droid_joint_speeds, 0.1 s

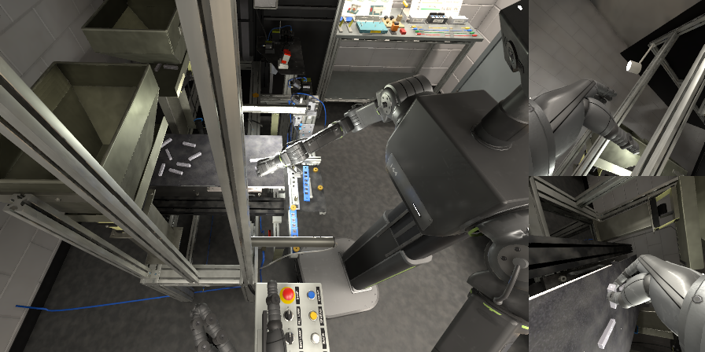R joints -16 39 -12 115 -3 -51 13, 427 -327 961, 20 -42 -89, 95 29 7, 1, tips 13 30 104, 13 50 106, 6 37 55, -9 35 49, -18 34 44. L joints 30 35 0 109 103 -34 32, 548 193 1457, 15 -98 13, -88 -19 -43, 81, tips 13 10 103, 18 -89 104, 3 -89 105, -11 -90 102, -24 -88 86. Torso joints 937. Base. Camera 533 235 1793, -11 -55 -83, -99 17 2

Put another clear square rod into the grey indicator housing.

[-0.39, 0.16, 0.35, 0.22, 0.63, 0.17, 0.25, 1.00, 0.000, 0.000, 0.000, -0.001, -0.010, 0.001, 0.000, 0.000, 0.000, 0.004, 0.009, -0.013, 0.000, 0.000, 0.000, 0.00, 0.00, 0.00, 0.00, 0.00, 0.00, 0.00, 0.00, 0.000, 0.000, 0.000, 0.000, 0.000, 0.000, 0.000, 0.000, 0.000, 0.000, 0.000, 0.000, 0.000, 0.000, 0.000, 0.000, 0.000, 0.000, 0.00]
